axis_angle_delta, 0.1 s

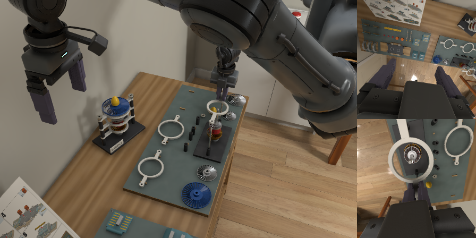R 329 -250 222, 0 -2 -100, 100 -1 0, 12. L 540 374 625, 0 0 -100, 0 -100 0, 94. Base. Camera 180 779 1042, 22 -70 -68, -95 -32 3

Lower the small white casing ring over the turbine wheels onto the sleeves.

right position: -0.2 0.2 -1.5; rotation: 0.01 -0.35 0.94 0.5; gripper: 0.0
left position: 0.0 0.0 0.0; rotation: -0.82 -0.56 -0.05 0.1
base: 0.0 0.0 0.0
